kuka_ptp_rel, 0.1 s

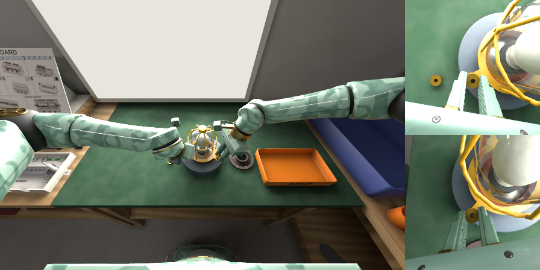R joints 107 31 -121 103 -81 51 -64, 450 -70 72, -11 41 -91, 96 29 1, 19. L joints 89 30 -102 121 -160 92 57, 458 72 73, 43 -9 -90, -23 -97 -1, 19. Torso joints 293. Base. Head 0 49. Camera 163 0 525, 66 0 -75, 0 -100 0

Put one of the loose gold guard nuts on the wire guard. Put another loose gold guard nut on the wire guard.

R: PTP_REL {A1 0.88, A2 0.58, A3 -1.19, A4 2.30, A5 -3.17, A6 -3.60, A7 10.55}
R: GRIP(0.0)
L: PTP_REL {A1 0.05, A2 1.77, A3 0.18, A4 -0.03, A5 2.86, A6 -4.52, A7 -5.55}
L: GRIP(0.2)
